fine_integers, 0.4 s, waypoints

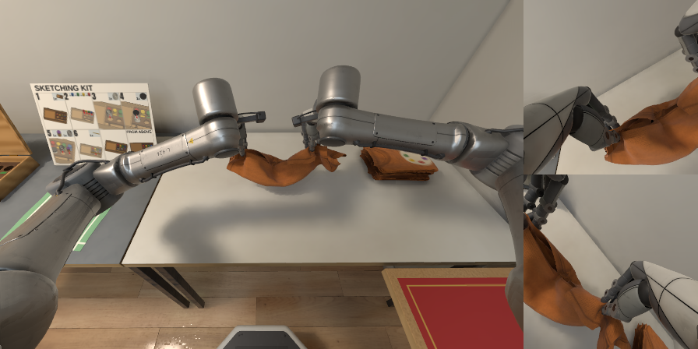R 626 -150 178, -1 -18 -98, 98 19 -4, 0, tips 17 41 135, 26 55 136, 7 58 136, -11 52 130. L 616 60 170, 1 -10 -99, -100 -6 0, 1, tips 16 -38 135, 25 -54 136, 7 -56 135, -11 -52 131. Base. Head 0 46. Camera 136 -1 560, 69 0 -72, 0 -100 0
62597,-14978,17794,19212,23383,-2183,0,1679,4062,13537,2626,5512,13594,667,5767,13626,-1086,5185,13028,61637,6005,16994,22321,-21095,1136,135,1632,-3759,13510,2478,-5417,13572,665,-5612,13545,-1087,-5153,13134,0,0,0,10,8046

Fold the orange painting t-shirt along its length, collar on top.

62797,-14978,18594,19264,23460,-2039,0,1868,6108,12862,2231,4352,13148,659,5206,13361,-1086,5167,13020,61837,6205,17794,22222,-21137,1168,0,1822,-5803,12819,2240,-4463,13243,617,-5029,13261,-1088,-5143,13131,6,-1,4,8,8046
